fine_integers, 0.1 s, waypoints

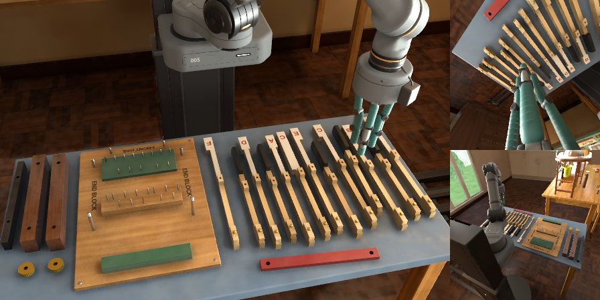R 541 283 177, -1 -1 -100, 1 -100 1, 27. Base. Camera 1219 -150 840, -72 14 -67, 19 98 0
54112,28317,17722,31273,132,-147,2732,0,0,0

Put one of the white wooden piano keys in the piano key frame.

54056,28841,10420,31417,-2,0,2731,0,1,1
